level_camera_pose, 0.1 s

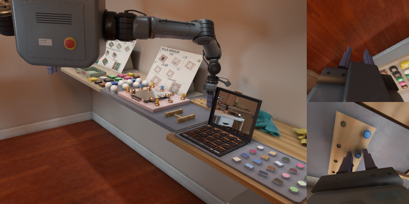R 346 508 1454, 0 100 0, -35 0 -94, 34. L -596 402 1619, 0 100 0, 18 0 98, 38. Base. Camera 543, 2 33 94, 100 -5 0
R587627613500600500465500406034 L351601655500600500518500598038 B500500500

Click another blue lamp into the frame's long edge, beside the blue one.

R587629613500600500465500406034 L351600655
